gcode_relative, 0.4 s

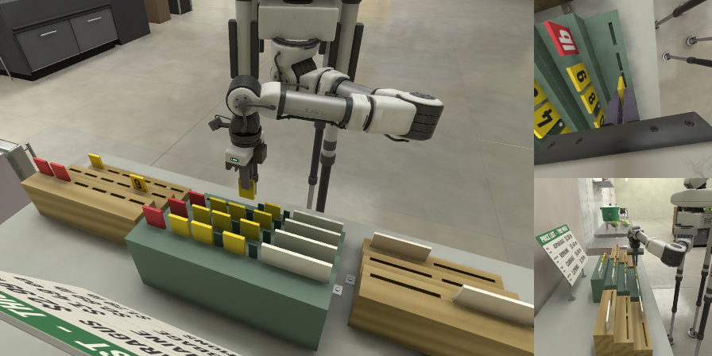R 537 -109 131, 0 -1 -100, -95 31 0, 5. Base. Camera 1110 -39 623, -77 -3 -64, -5 100 1

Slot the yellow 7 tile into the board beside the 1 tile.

G91 G1 X0.9 Y3.2 Z-30.4 A0.0 B0.0 C0.0 S0.0
